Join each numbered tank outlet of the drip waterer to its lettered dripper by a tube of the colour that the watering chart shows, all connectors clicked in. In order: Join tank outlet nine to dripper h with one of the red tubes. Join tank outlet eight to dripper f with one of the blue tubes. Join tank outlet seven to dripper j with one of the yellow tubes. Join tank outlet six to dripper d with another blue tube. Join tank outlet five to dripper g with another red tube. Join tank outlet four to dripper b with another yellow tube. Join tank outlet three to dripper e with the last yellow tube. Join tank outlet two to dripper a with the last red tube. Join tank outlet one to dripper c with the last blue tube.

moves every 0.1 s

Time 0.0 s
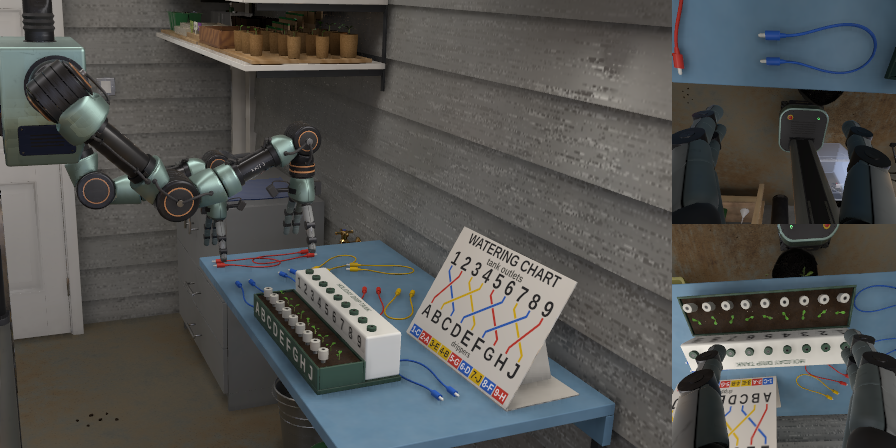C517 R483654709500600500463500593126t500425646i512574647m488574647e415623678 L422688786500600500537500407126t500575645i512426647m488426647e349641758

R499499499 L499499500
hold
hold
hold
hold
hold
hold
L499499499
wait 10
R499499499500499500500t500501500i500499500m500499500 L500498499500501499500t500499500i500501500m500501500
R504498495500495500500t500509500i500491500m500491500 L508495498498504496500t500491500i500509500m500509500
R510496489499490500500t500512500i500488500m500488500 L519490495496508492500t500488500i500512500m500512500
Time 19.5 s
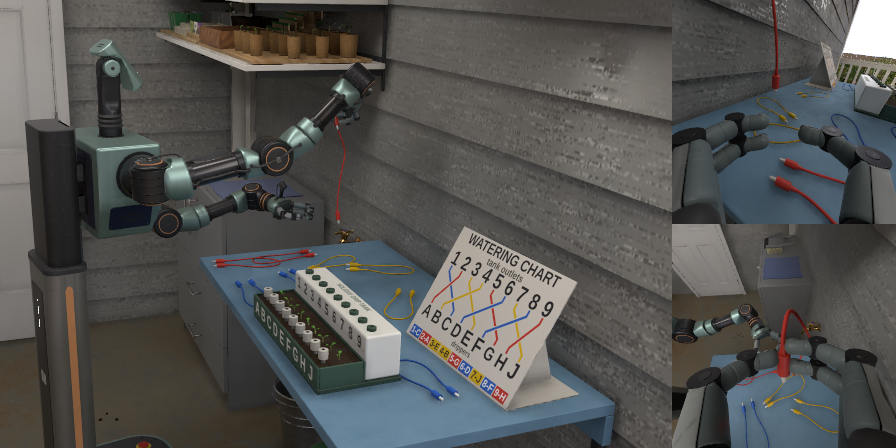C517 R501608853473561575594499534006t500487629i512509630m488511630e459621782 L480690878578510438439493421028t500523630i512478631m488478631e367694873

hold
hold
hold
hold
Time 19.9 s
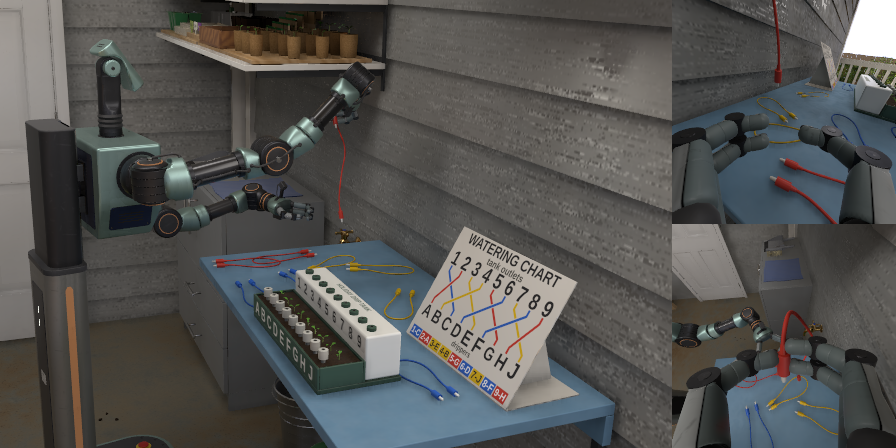C517 R501608853473560575594501534006t500487629i512509630m488511630e459621782 L480690878578510438439493421028t500523630i512478631m488478631e367694873

hold
hold
hold
hold
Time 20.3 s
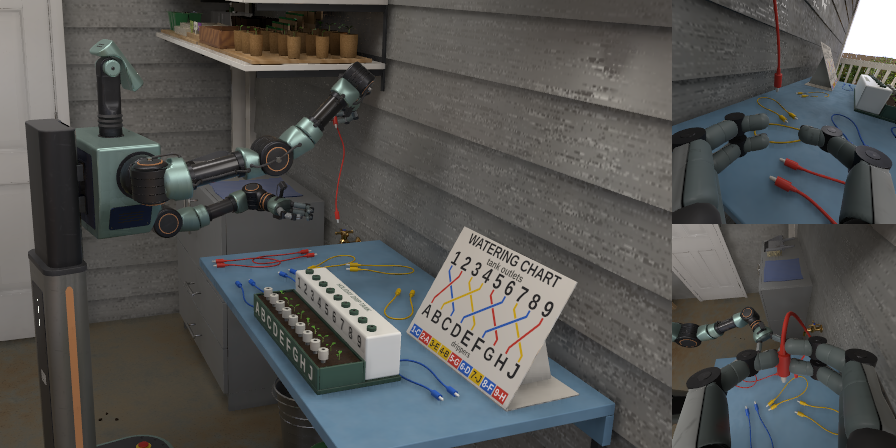C517 R501608853473560575594500534006t500487629i512509630m488511630e459621782 L480690878578510438439493421028t500523630i512478631m488478631e367694873

hold
R498499499
hold
hold
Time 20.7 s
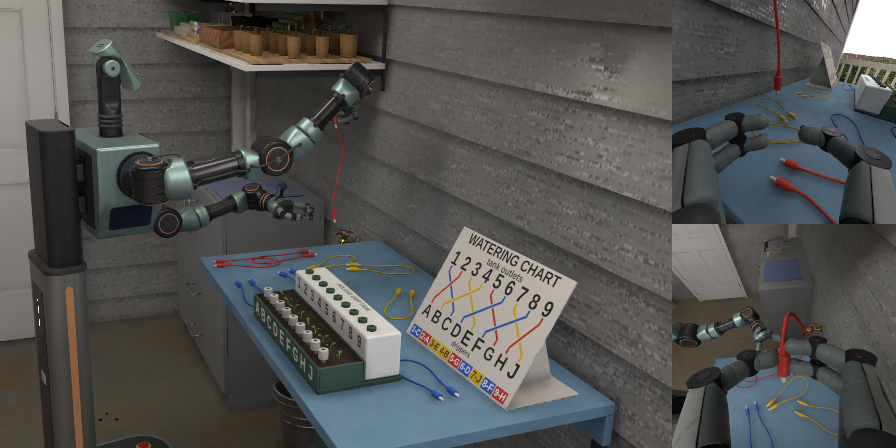C517 R501608853473560575594500534006t500487629i512509630m488511630e459621782 L480690878578510438439493421028t500523630i512478631m488478631e367694873

hold
R498499499
hold
hold
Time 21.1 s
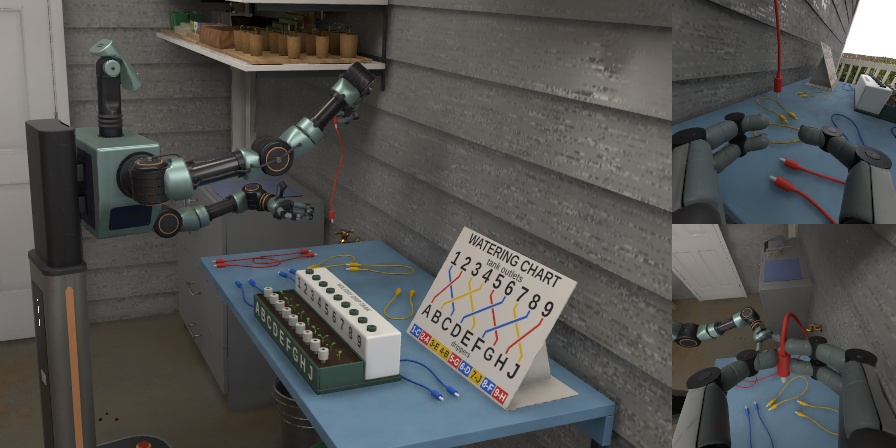C517 R501608853473560575594500534006t500487629i512509630m488511630e459621782 L480690878578510438439493421028t500523630i512478631m488478631e367694873

hold
hold
hold
hold
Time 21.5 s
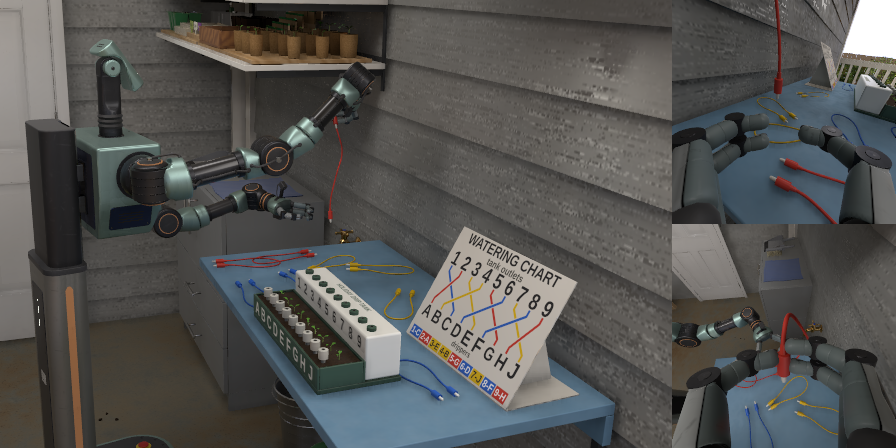C517 R501608853473560575594500534006t500487629i512509630m488511630e459621782 L480690878578510438439493421028t500523630i512478631m488478631e367694873

hold
hold
hold
hold
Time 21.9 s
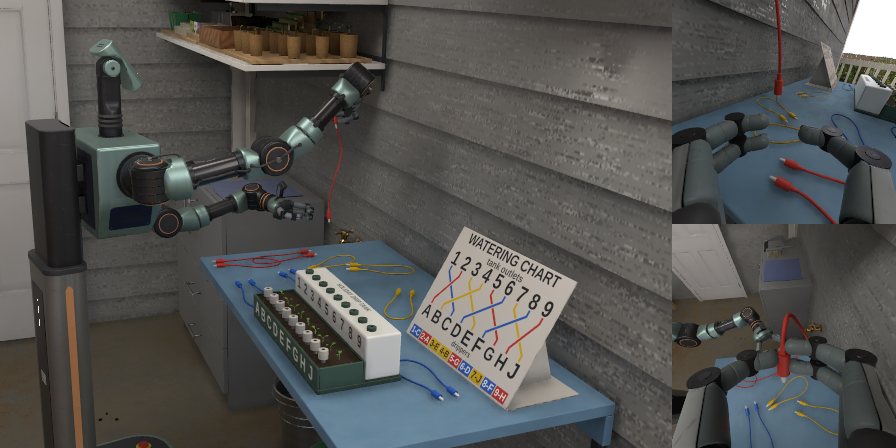C517 R501608853473560575594500534006t500487629i512509630m488511630e459621782 L480690878578510438439493421028t500523630i512478631m488478631e367694873

hold
hold
hold
hold
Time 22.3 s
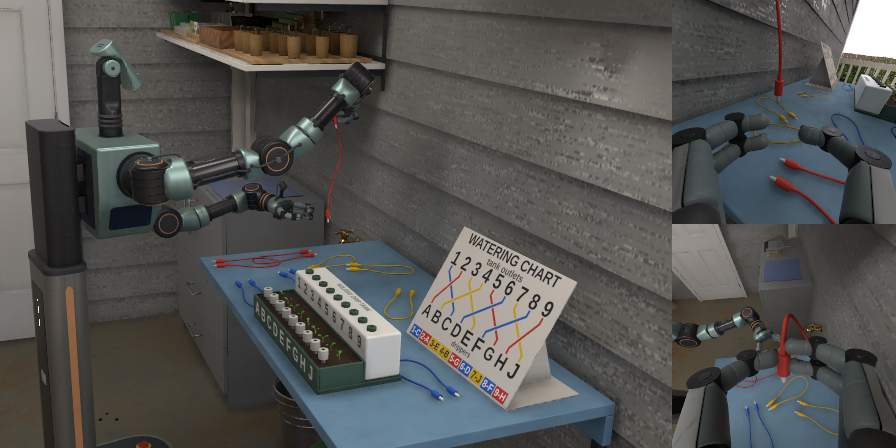C517 R501608853473560575594500534006t500487629i512509630m488511630e459621782 L480690878578510438439493421028t500523630i512478631m488478631e367694873

hold
hold
hold
hold
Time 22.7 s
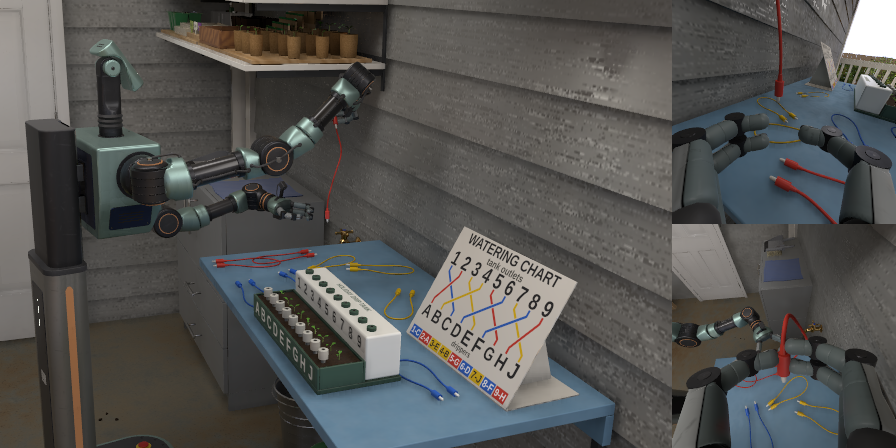C517 R501608853473560575594500534006t500487629i512509630m488511630e459621782 L480690878578510438439493421028t500523630i512478631m488478631e367694873

hold
hold
hold
hold
hold
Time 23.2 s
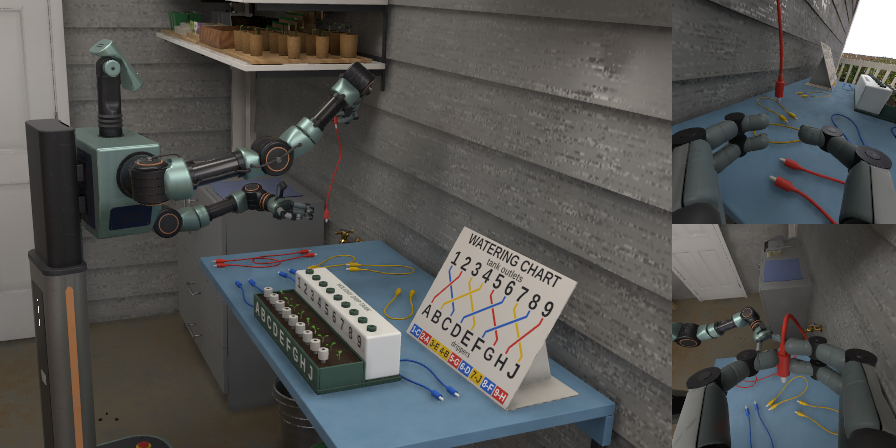C517 R501608853473560575594500534006t500487629i512509630m488511630e459621782 L480690878578510438439493421028t500523630i512478631m488478631e367694873

L504496497501500498500
L509492495503499497500
L516487492505499495500
L521485489507499494500
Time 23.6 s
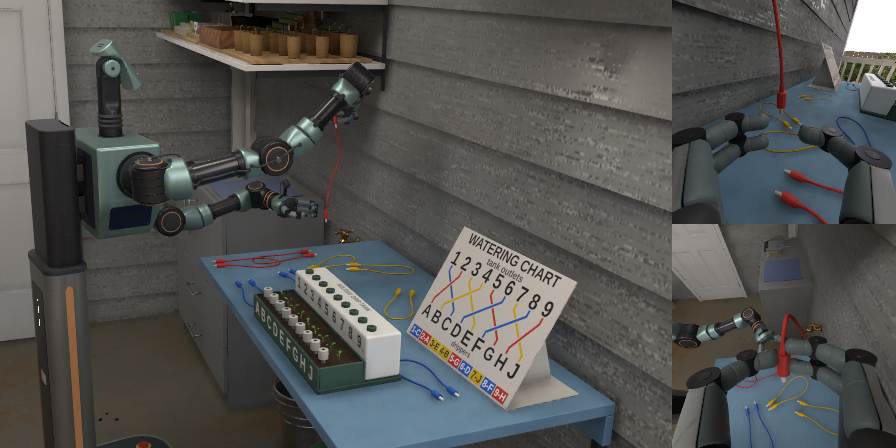C517 R501608853473560575594500534006t500487629i512509630m488511630e459621782 L485687876579509439439500421028t500523630i512478631m488478631e370693871

L525486486506499494500
L526489484505499495500
L522494485
L517497488
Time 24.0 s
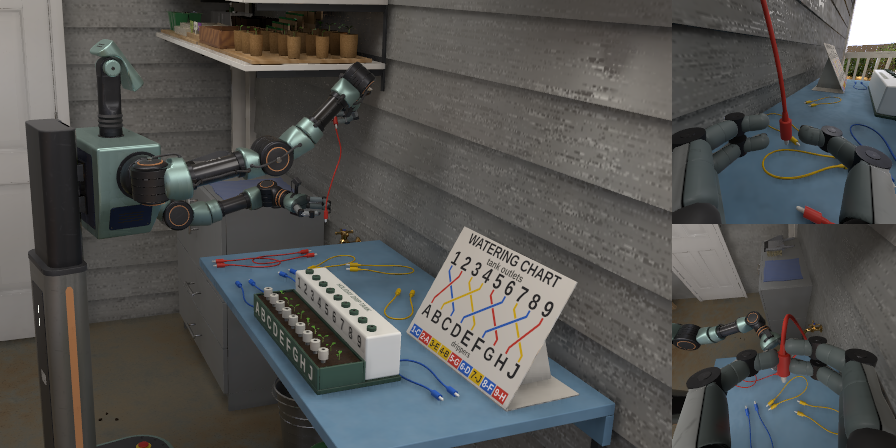C517 R501608853473560575594500534006t500487629i512509630m488511630e459621782 L495684870580508440440508420028t500523630i512478631m488478631e377687868

L511499491
L507500493
L503499496
hold
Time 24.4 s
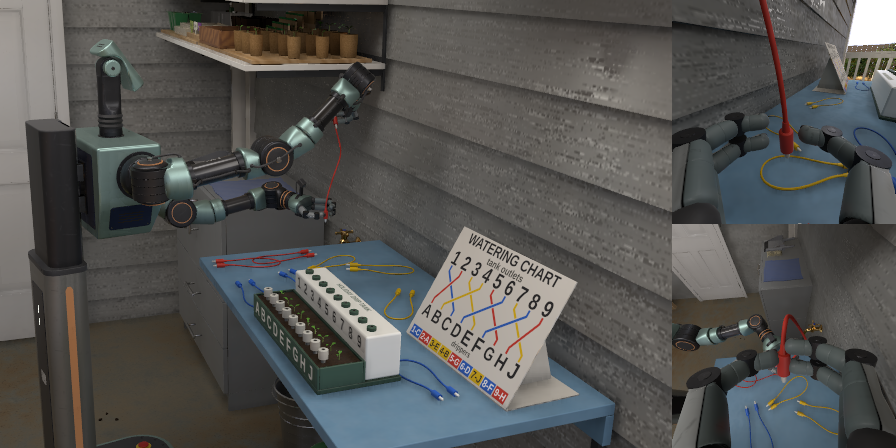C517 R501608853473560575594500534006t500487629i512509630m488511630e459621782 L499684868580508441440508420028t500523630i512478631m488478631e380685867

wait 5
L498498500
hold
hold
L499499500
Lt500497500i500504500m500504500
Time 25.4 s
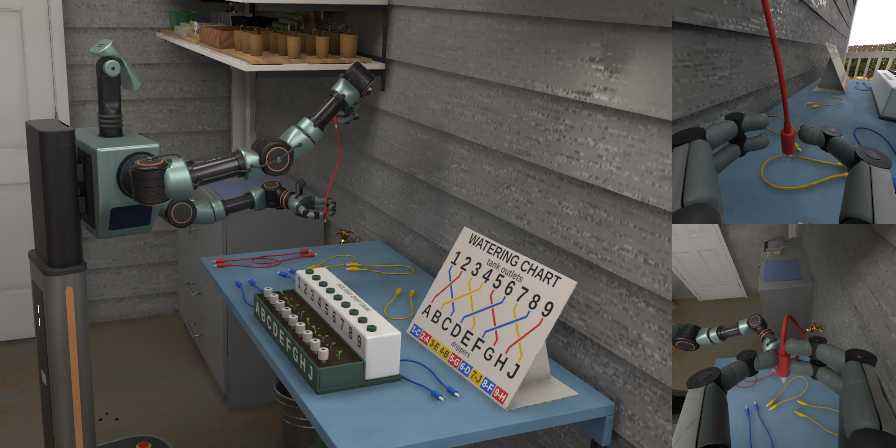C517 R501608853473560575594500534006t500487629i512509630m488511630e459621782 L498684868580508441440508420028t500523630i512478631m488478631e380685867

L497499500501500501500t500496500i500505500m500505500
L494499500502500503500t500496500i500505500m500505500
Lt500497500i500505500m500505500
L497499500501500501500t500497500i500505500m500505500
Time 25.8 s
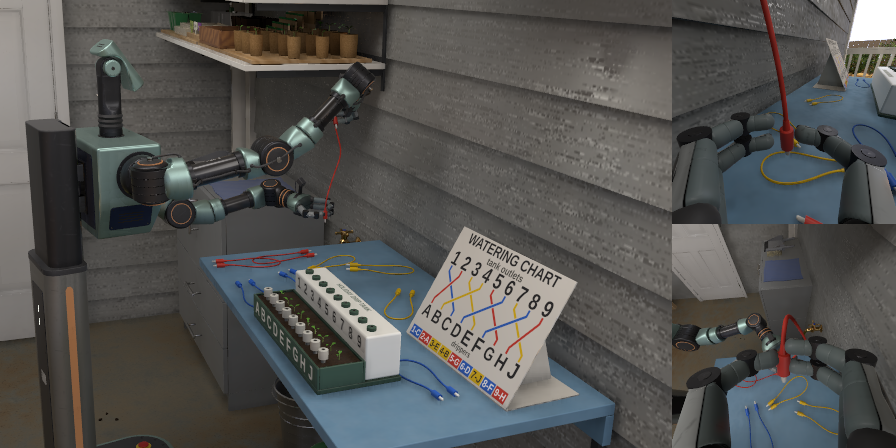C517 R501608853473560575594500534006t500487629i512509630m488511630e459621782 L497684868580512441440507420018t500519630i512483631m488483631e379686867

Lt500497500i500505500m500505500
Lt500497500i500505500m500505500
Lt500496500i500505500m500505500
R498500500 L499498500500499500500t500496500i500505500m500505500
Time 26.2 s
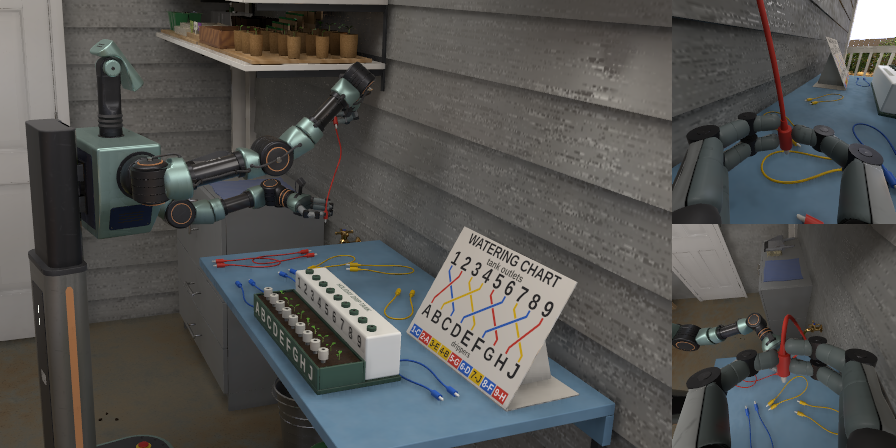C517 R501608853473560575594500534006t500487629i512509630m488511630e459621782 L497684868580512441440508420010t500516630i512489631m488489631e379686867

R502507505503502499500 L503496505501497502500t500500499i500500499m500501499
R507516511507503499500 L509494511501494505500t500494496i500505497m500506497
R514530517511505499500 L516489520502489507500t500488492i500509494m500510494
R518539520514507499500 L520486527503484508500t500485491i500512494m500513493
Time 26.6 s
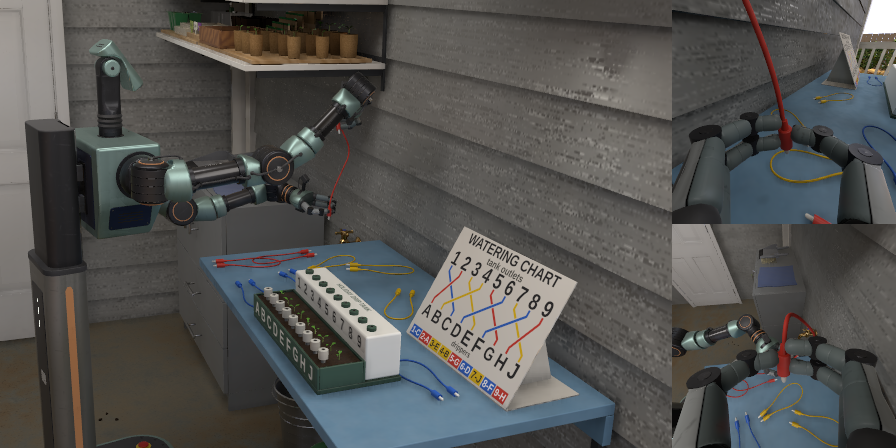C517 R504614858477554581595496530006t500487629i512509630m488511630e460630782 L501682873584518448447506416007t500514629i512491630m488490631e381683868

R517546520517508500500 L521478533503481507500m500512493
R515547518518509499500 L520472537503479506500
R511547513518511499500 L517467538503479504500
R508545508517511500500 L514465537502479501500i500511494
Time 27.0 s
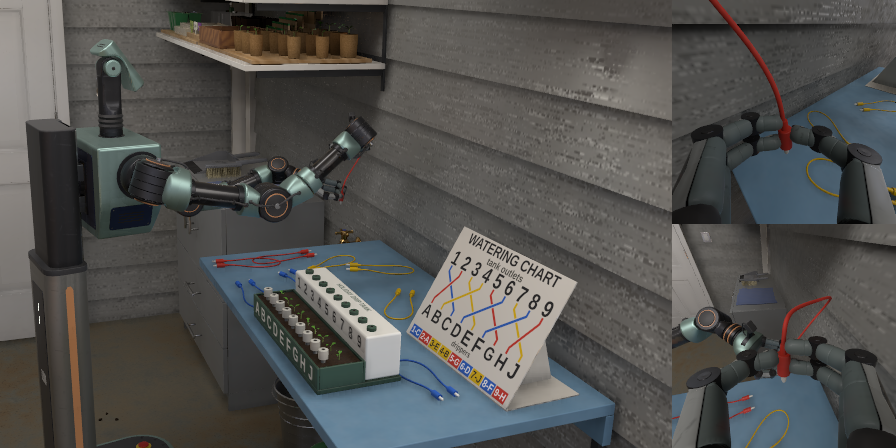C517 R512633865489533594598489515006t500487629i512509630m488511630e458656779 L511673888593527474471506404006t500514629i512491630m488490631e386675870

R504545501517511500500 L512461535502480498500
R501542496517512500500 L509460533502481497500
R498539492515512501500 L506460528502483496500
R496535489513511501500 L504463524502486495500
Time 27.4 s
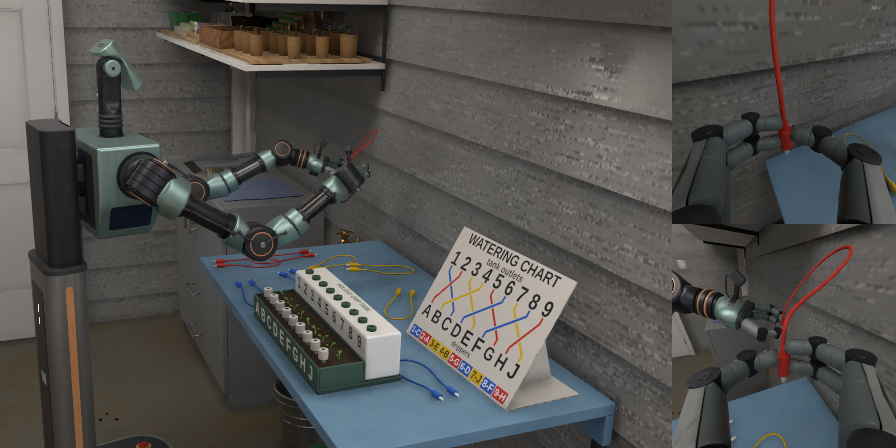C517 R514651865505511599599489496006t500487629i512509630m488511630e448680772 L516657903597524500498509400006t500514629i512491630m488490631e390668871

R495525489510509501500 L502471517501490496500
R494518491508507501500 L500479512501493497500
R496509495 L499488506501495498500
L498495502
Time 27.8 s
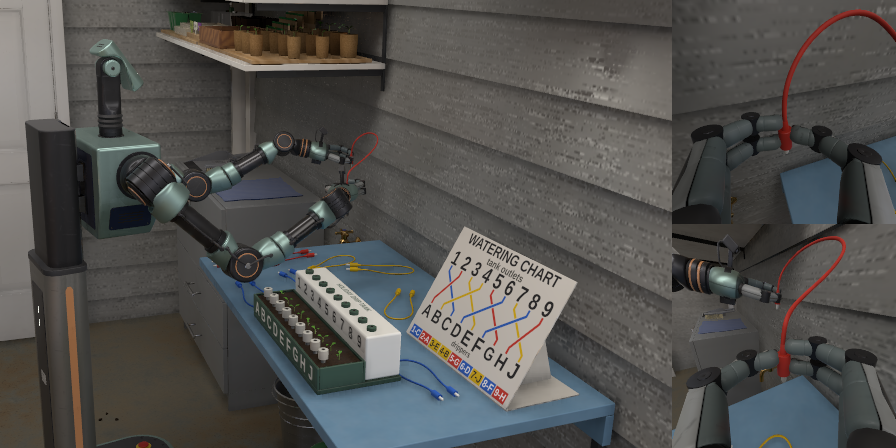C517 R512659861515500599598491485006t500487629i512509630m488511630e440691766 L517648908598519511509510401006t500514629i512491630m488490631e392665871

hold
hold
hold
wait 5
B499500497
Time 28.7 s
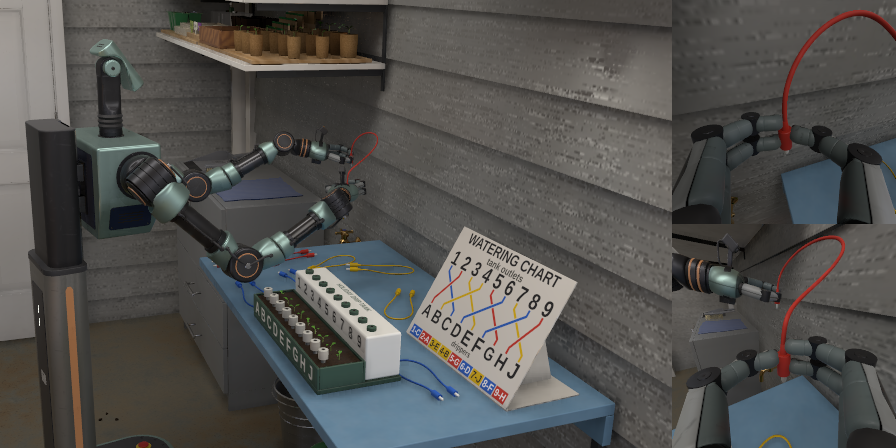C517 R512659861515500599598491485006t500487629i512509630m488511630e441691766 L517648908597519511510510401006t500514629i512491630m488490631e392665871

B492500487
R498498499 B482500470
B471501452
B464502439
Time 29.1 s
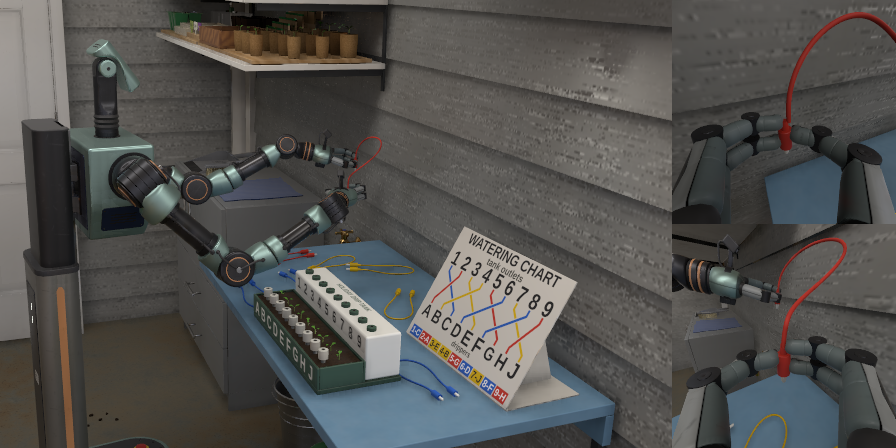C517 R513660845522500597597491478006t500487629i512509630m488511630e433691755 L521649892598520504502510401006t500514629i512491630m488490631e392665864

B459502433
B460502433
B463502438
B471502450
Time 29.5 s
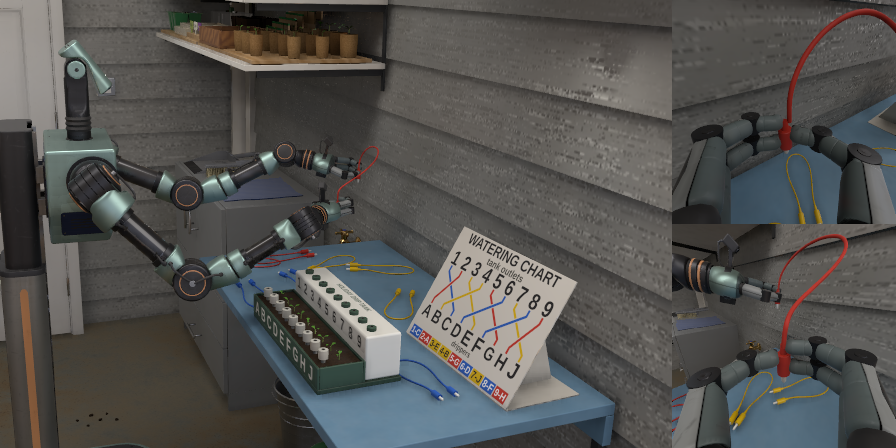C517 R505659803540500592591490460006t500487629i512509630m488511630e411691730 L522647847597519486483510402006t500514629i512491630m488490631e391665845

B481501467
B492499483
B499495489
B502487482
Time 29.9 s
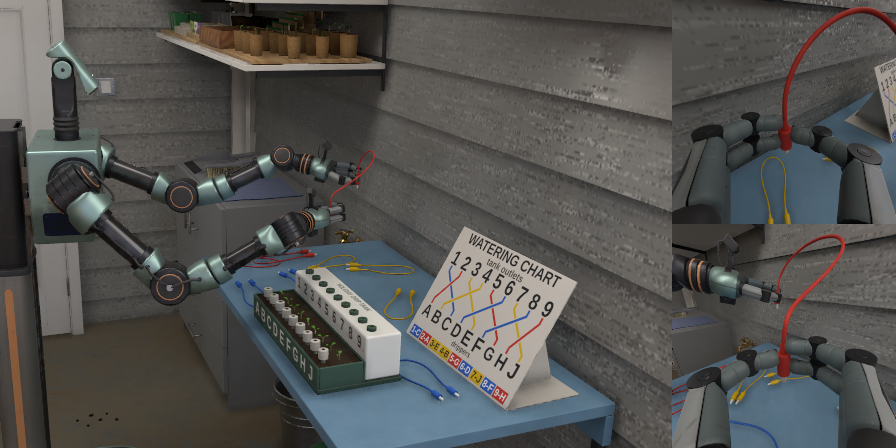C517 R502659789546500589588490454006t500487629i512509630m488511630e403690722 L521648833596519479477510403006t500514629i512491630m488490631e391664838

B502476467
B502466452
B501458440
B500454432
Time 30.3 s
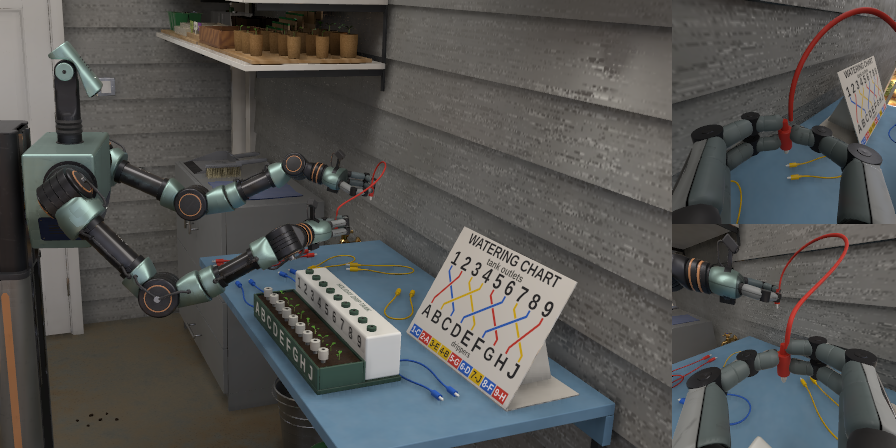C517 R506659753557500582582491443006t500487629i512509630m488511630e399691699 L531648794592519467465510407006t500514629i512491630m488490631e402665816

B500450426
B501447422
B501446421
B501449426
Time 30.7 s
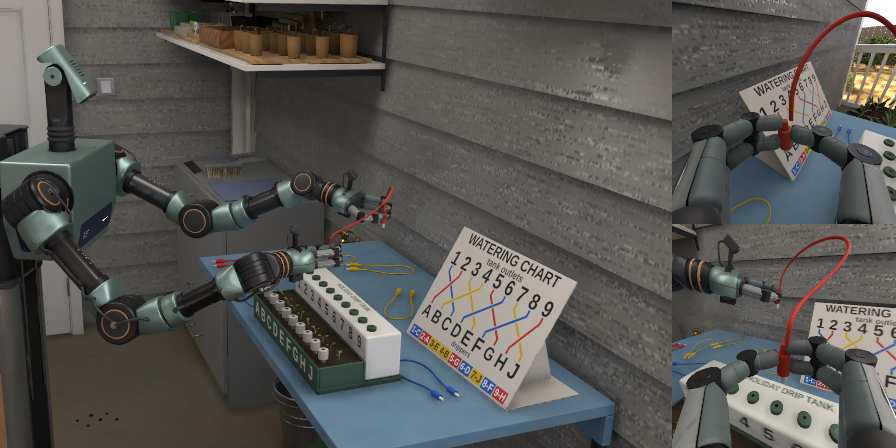C517 R501659692573500568568491427006t500487629i512509630m488511630e385691663 L534648726583519448446510417006t500514629i512491630m488490631e413665776

B500452429
B501458437
B501465447
B501474462
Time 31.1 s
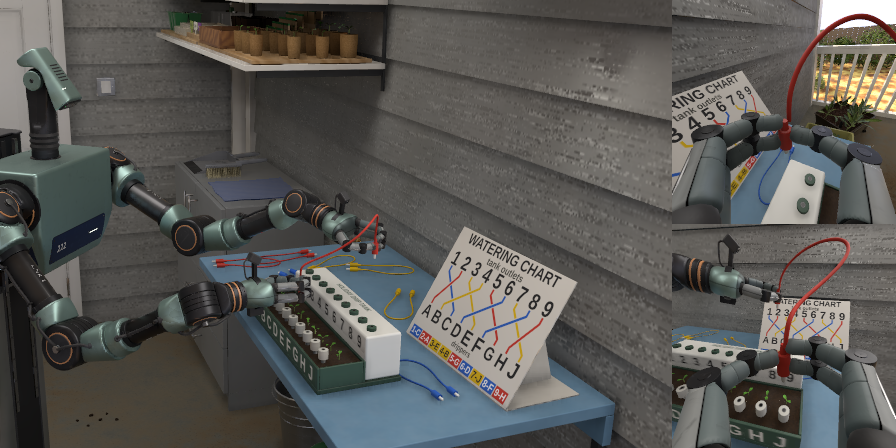C517 R486659642584500554553491416006t500487629i512509630m488511630e368691635 L525648669573519434432511428006t500514629i512491630m488490631e415665741

B500483475
L500499504499501500500
hold
hold
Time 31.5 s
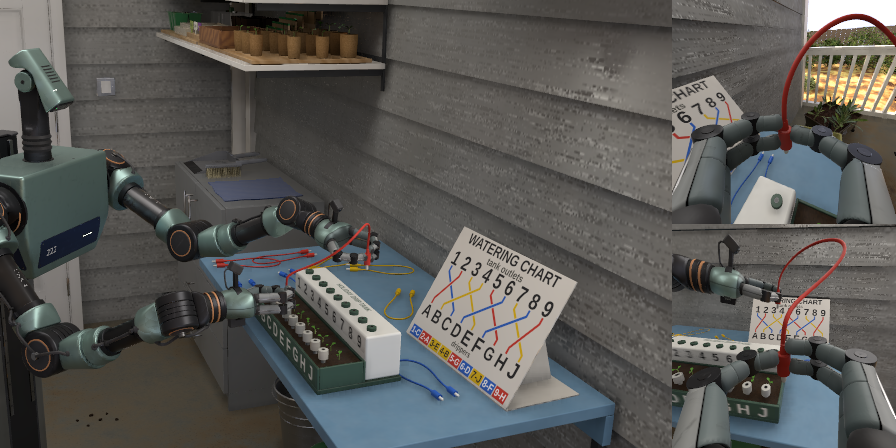C517 R482659631587500550550491414006t500487629i512509630m488511630e363691629 L522648657569519430428510431006t500514629i512491630m488490631e415665733

L499499502
hold
hold
hold
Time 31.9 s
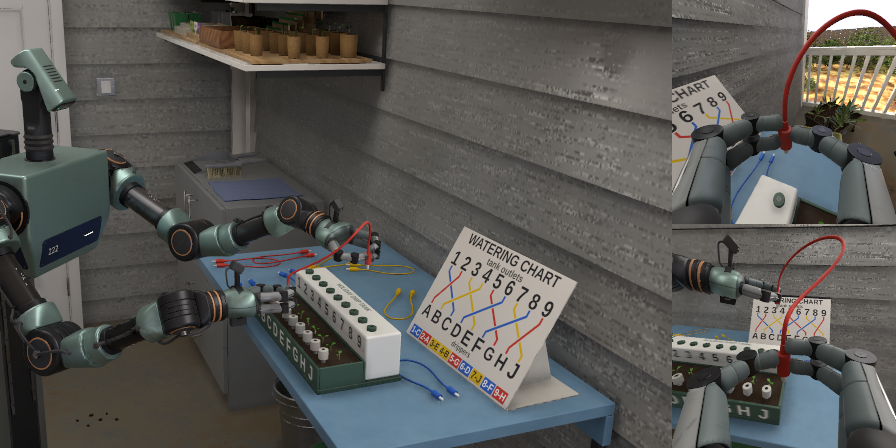C517 R482659631587500550550491414006t500487629i512509630m488511630e363691629 L522648657569519430428510432006t500514629i512491630m488490631e415665733

hold
hold
hold
hold
hold
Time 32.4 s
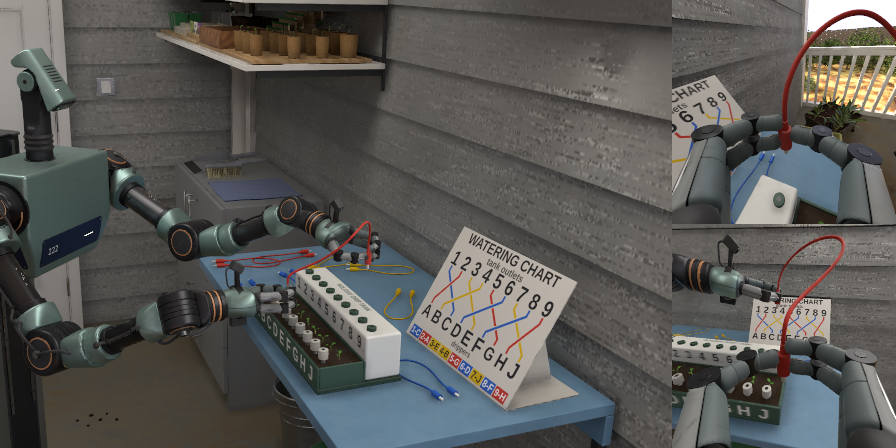C517 R482659631587500550550491414006t500487629i512509630m488511630e363691629 L522648657569519430428510431006t500514629i512491630m488490631e415665733

hold
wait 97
R500506502 L499507503
R501514503 L500518505
R501524505500499500500 L500531509
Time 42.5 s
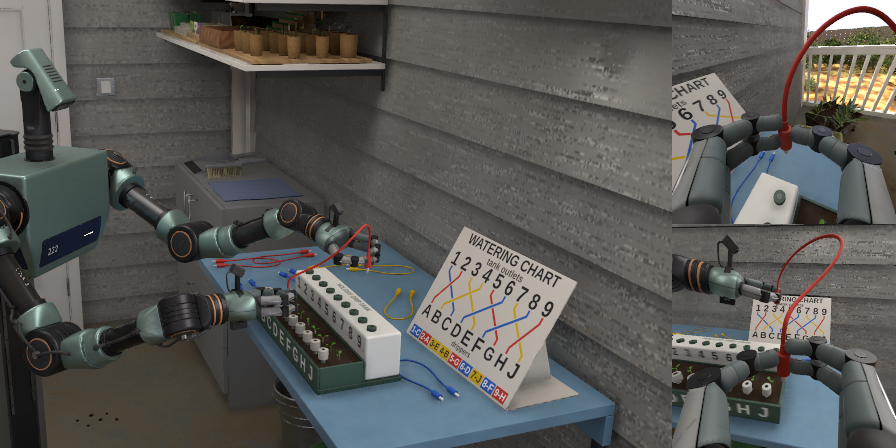C517 R482662632587500550550491414006t500487629i512509630m488511630e362691629 L522651658569519430428510431006t500514629i512491630m488490631e415667733

R502529506 L500538511
R501533507 L500541511499499499500
R501534507 L500541510
R500528506 L502534504500499500500
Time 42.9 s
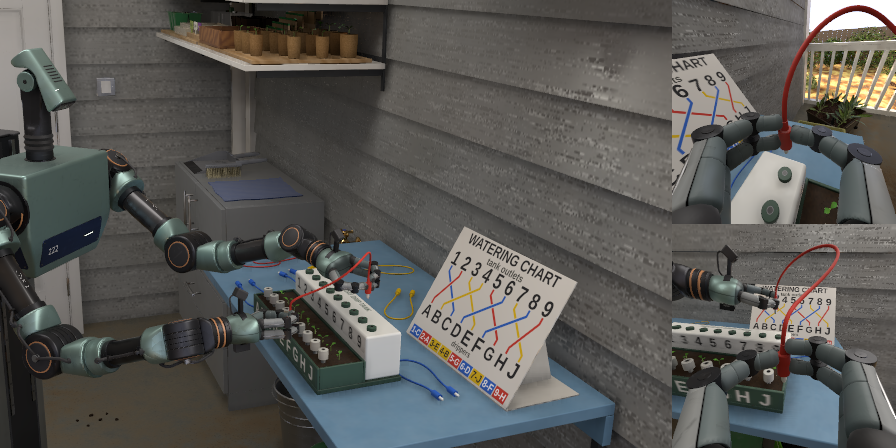C517 R483675634586500551550491414006t500487629i512509630m488511630e360694632 L523668662570518431428510431006t500514629i512491630m488490631e412675737

R499524505 L505526498
R499519504 L506518495
R499514503 L504512497
R499507503 L501505499
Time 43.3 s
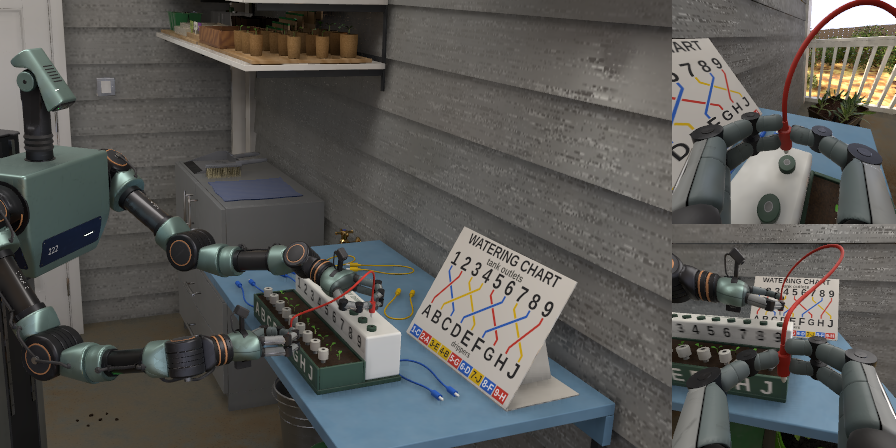C517 R484684635586500551550491414006t500487629i512509630m488511630e359696634 L526677660570518431429510430006t500514629i512491630m488490631e413672737

hold
L498498501
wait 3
L498498501
L497498501
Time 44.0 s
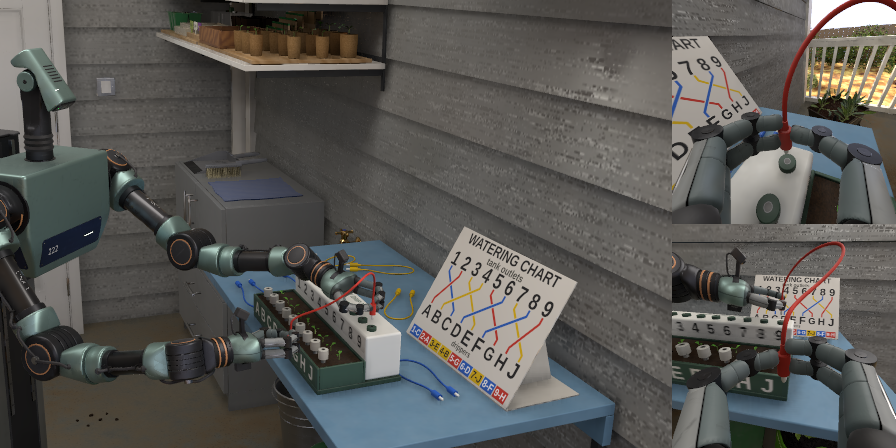C517 R483685636586500551550491414006t500487629i512509630m488511630e359696635 L526678660570519431429510430006t500514629i512491630m488490631e413672737

L497498500
hold
hold
hold
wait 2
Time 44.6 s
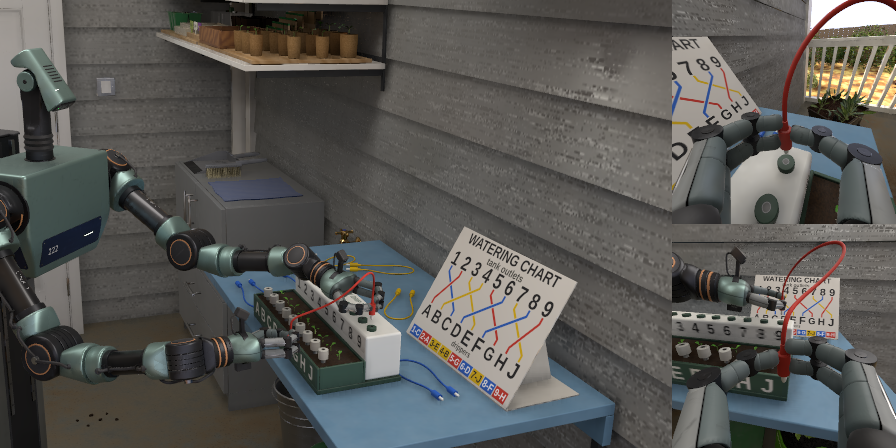C517 R483685636586500551550491414006t500487629i512509630m488511630e359696635 L526678660570519431429510430006t500514629i512491630m488490631e413672737

L499501502
L499504502
L499507502
L498507502
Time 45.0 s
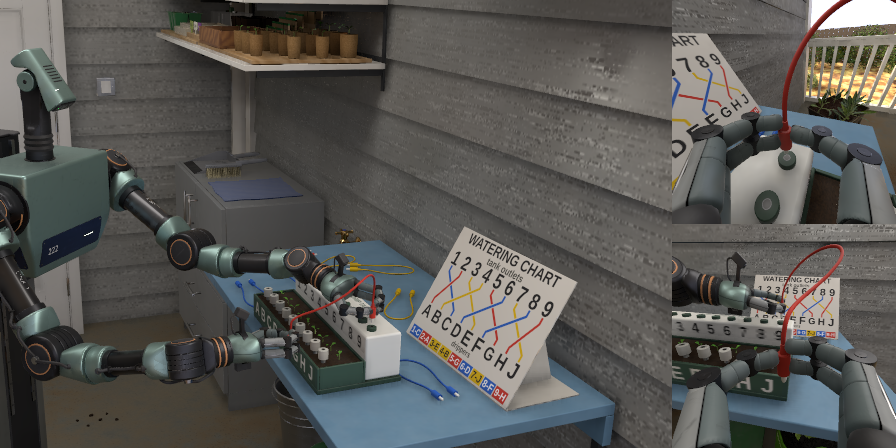C517 R483685636586500551550491414006t500487629i512509630m488511630e359696635 L526680660570519431429510430006t500514629i512491630m488490631e413672737

L498507501
L498506501
L498506501500500501500
L498506501
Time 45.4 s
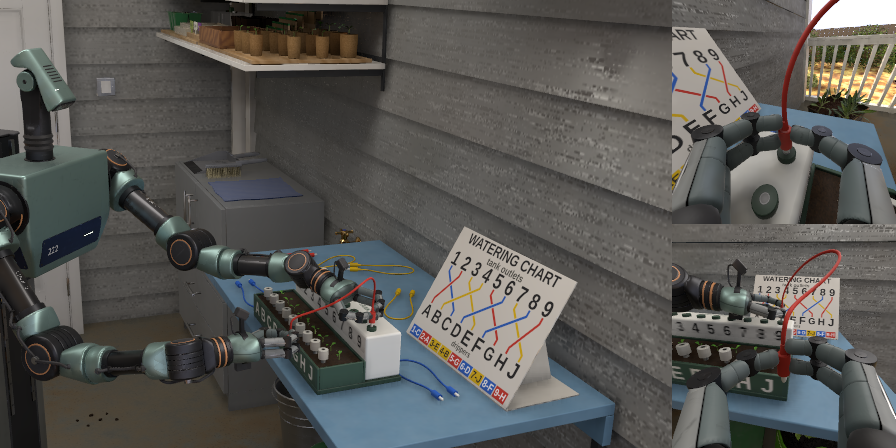C517 R483685636586500551550490414006t500487629i512509630m488511630e359696635 L526683660570519431429509430006t500514629i512491630m488490631e413672737

L499508501501500501500
L499511501501500501500
R500499500 L499511501
L498513502501500502500
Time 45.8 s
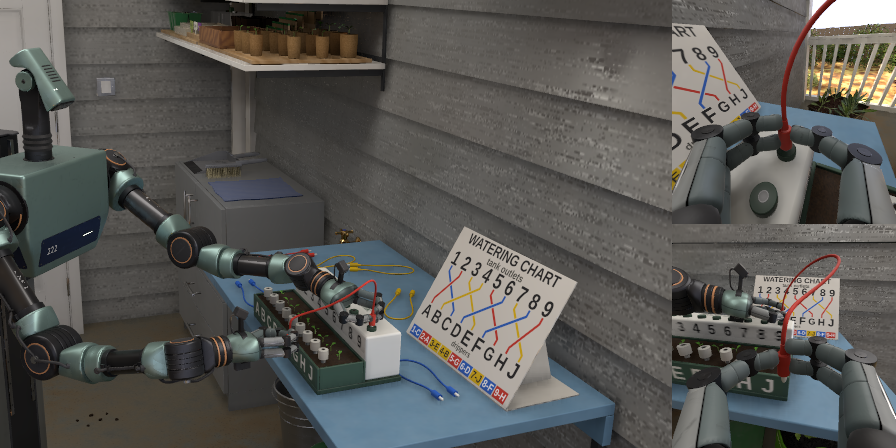C517 R483684636586500551550490414006t500487629i512509630m488511630e359696635 L526684660570519431429509430006t500514629i512491630m488490630e414671737

L499514501502500503500
L499515501502500503500
L498513501500500500500
L498512502498500498500
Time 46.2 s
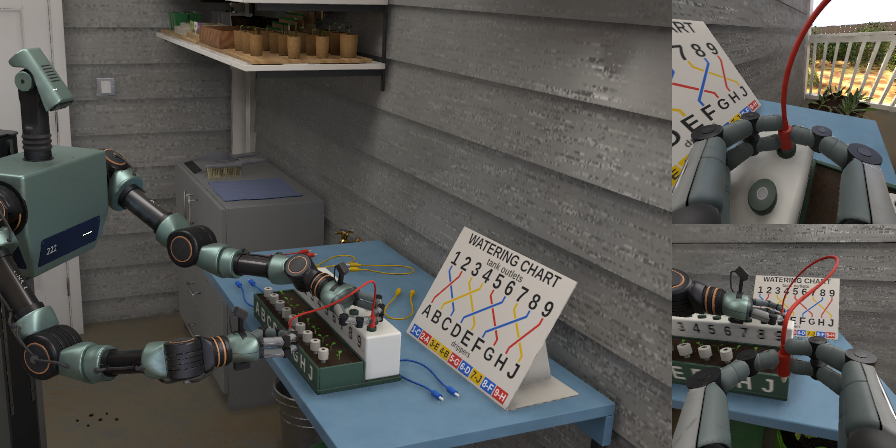C517 R483684636586500551550490414006t500487629i512509630m488511630e359696635 L526685660570519432429509430006t500514629i512491630m488490630e414671737

L498508502
L498504502501500501500
hold
L498504501
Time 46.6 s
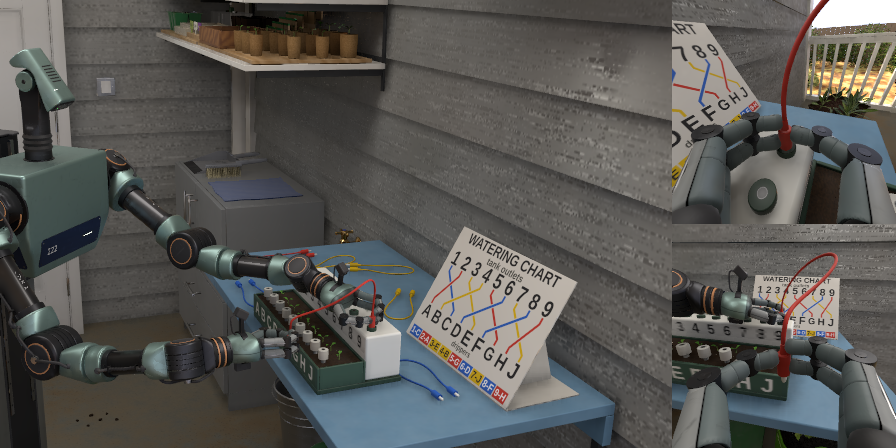C517 R483685636586500551550490414006t500487629i512509630m488511630e359696635 L526685660570519432429509430006t500514629i512491630m488490630e414672737

hold
hold
L498501501
L498499502t500491494i500506496m500507496
L496498504t500500499i500497499m500498499
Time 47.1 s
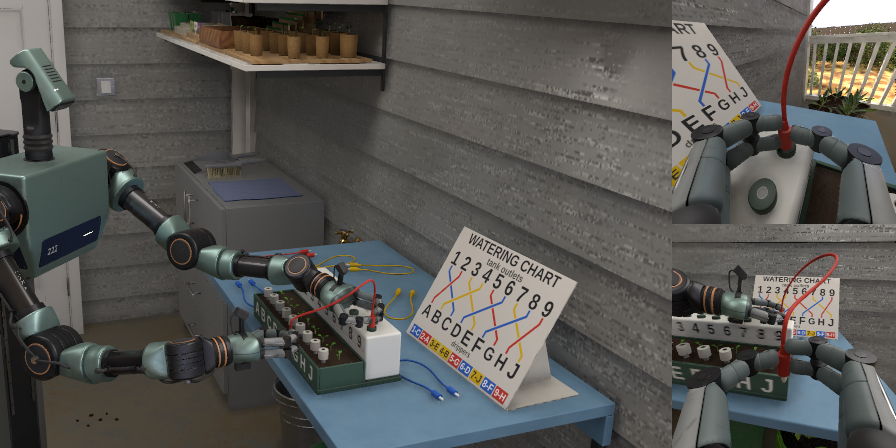C517 R483685636586500551550491414006t500487629i512509630m488511630e359696635 L526685660570520432429509430006t500514629i512491630m488490630e414672737

R498499503 L494498506t500506500i500490500m500491500
R496498511500499500500 L489497510t500506500i500490501m500490500
R492498521501499501500 L485495514t500506501i500492501
R487496534502499501500 L480495518t500502501i500497501m500497501
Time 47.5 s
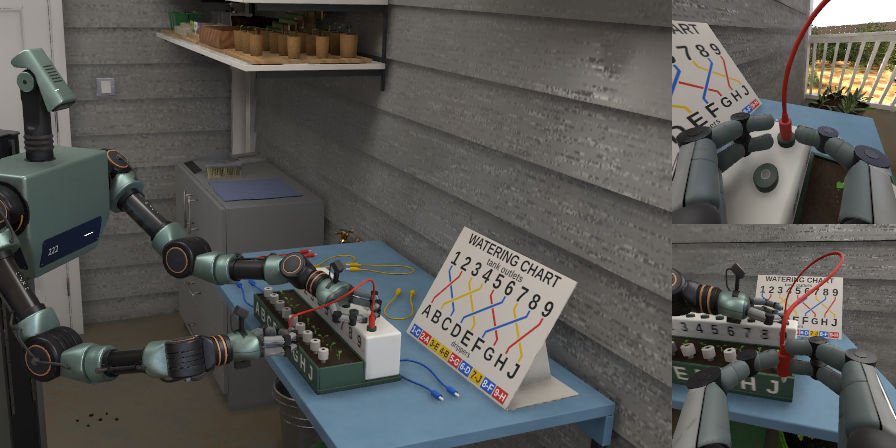C517 R482685640586500551551491415006t500487629i512509630m488511630e358698637 L522685664570520432429509430022t500520629i512482630m488481631e409679738

R487496541503500501500 L477494522
R505498540503500500500 L473495525
R526502534503501500500 L470496528
R534504528 L468497530
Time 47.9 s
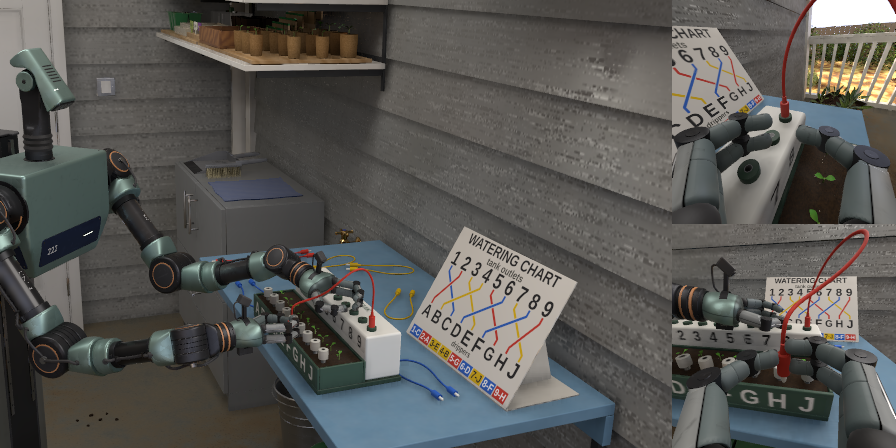C517 R485684655586499551551495414006t500487629i512509630m488511630e360700649 L512683674570520432429509430023t500520630i512481631m488481631e399692743

R529505522500500500500 L466498532
R520503517499499500500 L464497534
R513501513 L464496533
R507500508 L469496528500501500500
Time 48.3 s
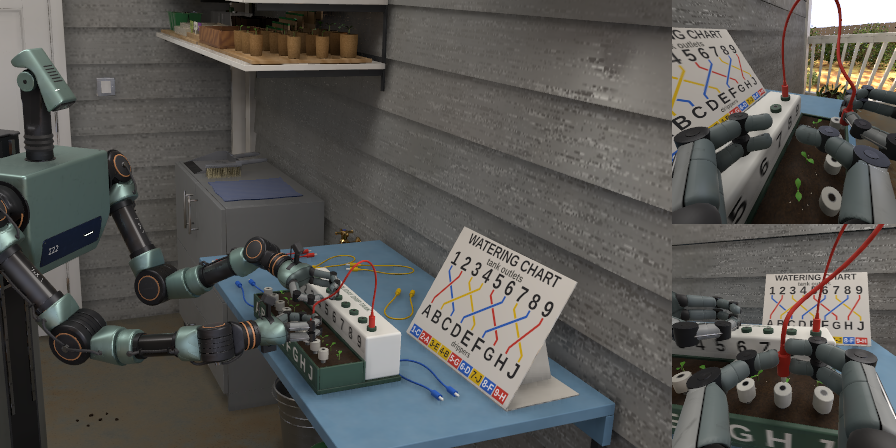C517 R495686662586499552552495414006t500487629i512509630m488511630e368694653 L498682687570520432429509430023t500520630i512481631m488481631e388702750

R502500503 L477497521
L489498510
hold
L499499500
